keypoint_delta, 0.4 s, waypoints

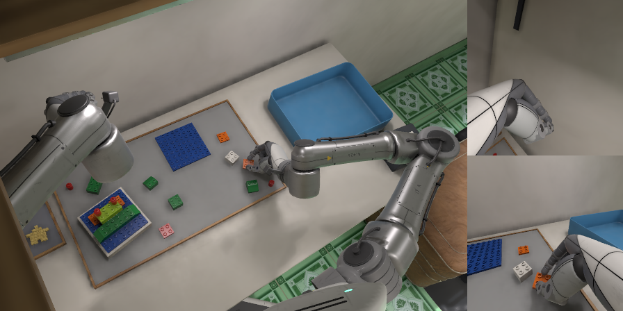R 170 1023 530, -55 83 9, 15 -1 99, 5, tips 16 36 133, 17 67 134, 7 48 70, -11 46 62. L -235 687 490, 8 57 82, 99 0 -10, 0, tips 17 -43 134, 19 -56 136, 7 -47 74, -11 -45 66. Camera 1065, 10 88 47, 99 -12 0

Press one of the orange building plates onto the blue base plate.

R433461502504499535511499523t500507498i501493498m500501498r500500499 L500500499t500497499i500504499m500500500r500501501
